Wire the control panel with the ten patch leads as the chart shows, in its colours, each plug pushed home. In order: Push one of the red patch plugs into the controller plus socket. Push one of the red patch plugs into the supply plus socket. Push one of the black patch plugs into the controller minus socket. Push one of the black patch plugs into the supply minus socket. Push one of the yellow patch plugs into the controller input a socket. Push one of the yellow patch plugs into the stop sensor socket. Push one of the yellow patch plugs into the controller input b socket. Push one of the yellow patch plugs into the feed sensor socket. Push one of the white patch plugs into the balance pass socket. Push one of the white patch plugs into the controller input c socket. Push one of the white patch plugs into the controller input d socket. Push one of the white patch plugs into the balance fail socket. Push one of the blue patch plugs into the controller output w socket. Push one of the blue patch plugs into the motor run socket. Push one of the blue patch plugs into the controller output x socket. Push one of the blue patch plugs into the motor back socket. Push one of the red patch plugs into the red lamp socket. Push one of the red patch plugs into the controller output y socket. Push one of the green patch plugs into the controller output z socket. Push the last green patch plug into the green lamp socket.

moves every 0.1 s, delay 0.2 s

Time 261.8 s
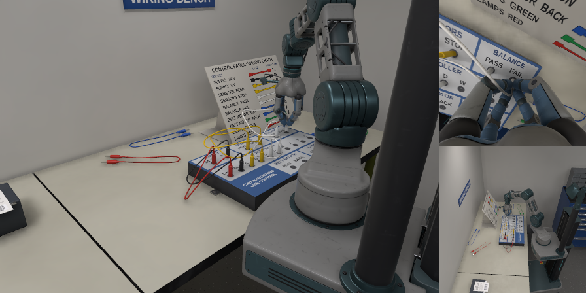C524 R561601535500600500591500542004t500488658i512500658m500511658r489500657e567502471

R500508500
R500509500
R500510499
R500512499
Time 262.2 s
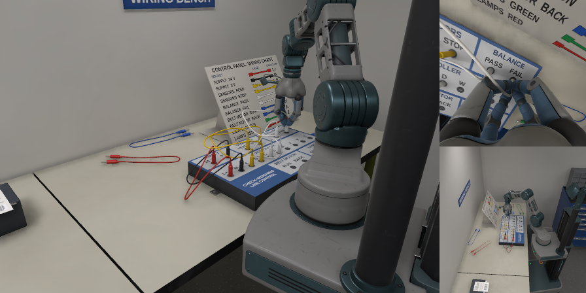C524 R561602535500600501591500542003t500489657i511500658m500510657r489500657e567502471

hold
R500508499
hold
hold
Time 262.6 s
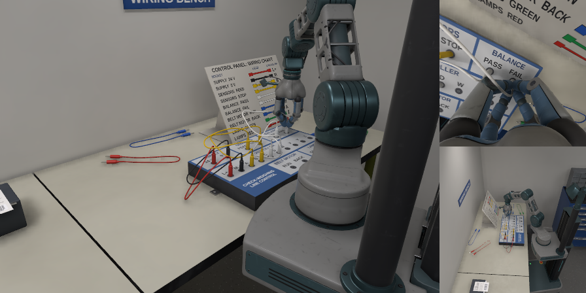C524 R561603535500600501591500542003t500489657i511500658m500510657r489500657e567503471

R500504499t500505498i491500496m500494497r508500497
R500501499t500500499i497500497m500499498r502500498
R500500499t500492500i508500499m500508500r492500500
Rt500490500i510500499m500511500r489500500
Rt500490500i511500499m500511501r488500500
Rt500495500i506500500m500506501r494500500
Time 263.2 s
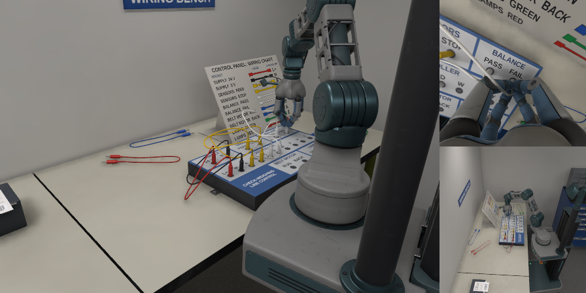C524 R561602535500600500591500542010t500485657i514500657m500514657r486500657e567503471

Rt500499500
Rt500499500i502500500m500502500r499500500
R500496500e504501498
R500492500r499500500
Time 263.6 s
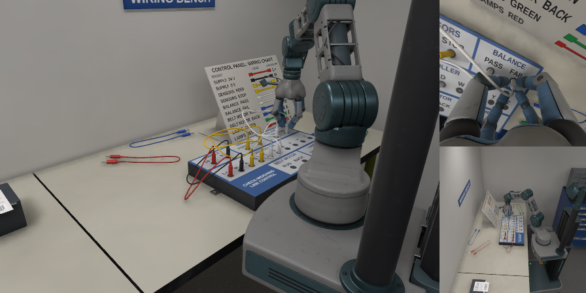C524 R561603534500600500591500542025t500478657i522500657m500522658r478500657e567503471

R501486500
R500480500
R499474500
R500469499
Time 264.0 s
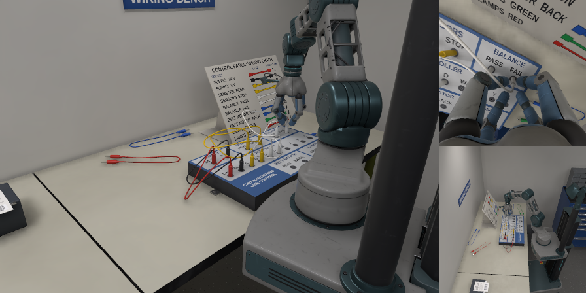C524 R562598535500600500591500542027t500477657i523500657m500523657r477500657e568501469

R498466498500498500500t500504498i493500497m500492497r507500497
R495464497501496501500t500502500i498500500m500498500r502500500
R487458493502490501500t500506498i491500496m500490496r509500496
R479455489503483502500t500511495i483500492m500483491r517500491
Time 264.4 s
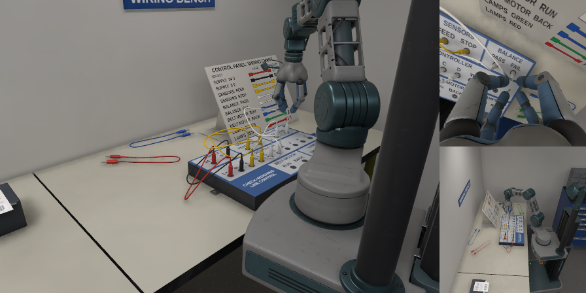C524 R561584534499600501590500544023t500479656i521500656m500520656r480500656e568498463

R467464485504479502500t500501500i499500500m500498500r502500500
R458476483504478502500t500503499i495500498m500494498r506500498
R452486481504477502500t500493504i509500505m500510505r490500505
R451491481505476502500e495495483
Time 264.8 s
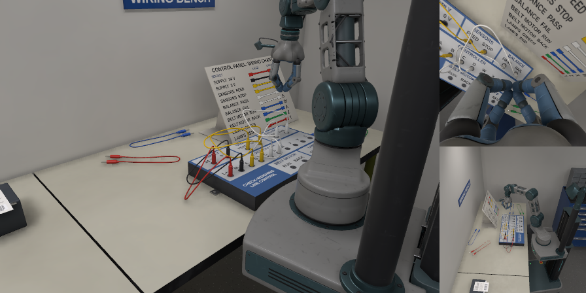C524 R550568529496600506576499565009t500485654i513500653m500512654r488500653e566494454

R453494483506476501500e495497486
R454497486506476501500i504500502
R452500489507475501500
R452504492508475500500
